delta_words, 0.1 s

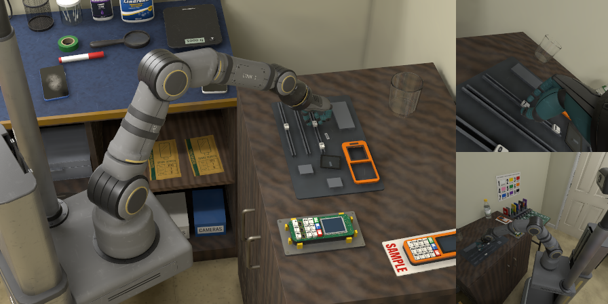R 202 1281 1400, -2 99 17, 99 0 13, 7, tips 12 25 104, 13 53 105, 5 36 62. Base. Camera 1305, -1 70 71, 100 1 0

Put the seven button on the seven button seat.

R down 3 open 1t500500500i500500500m500500500 B500500500
